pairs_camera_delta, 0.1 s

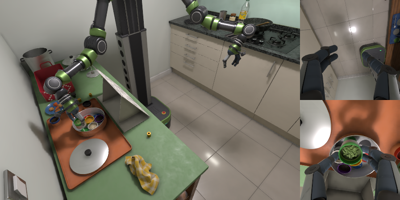R -402 118 895, 7 73 67, -82 -34 45, 50, tips 0 -34 145, 12 34 147, -12 34 147. L 579 -255 1148, 6 74 67, -94 26 -20, 60, tips 0 39 145, 12 -38 147, -12 -38 147. Base. Camera 1627, -6 -74 -67

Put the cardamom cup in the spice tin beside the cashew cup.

R: position x=+1 y=+15 z=+12 rotation rx=-0.3 ry=-0.3 rz=+0.2 grip=-15 thumb thumb_x=+0 thumb_y=+15 thumb_z=-3 index index_x=+0 index_y=-13 index_z=-2 middle middle_x=+0 middle_y=-13 middle_z=-2 | L: grip=+1 thumb thumb_x=+0 thumb_y=+0 thumb_z=+0 index index_x=+0 index_y=+0 index_z=+0 middle middle_x=+0 middle_y=+0 middle_z=+0 | base forward=+0 left=+0 turn_left=+0.0
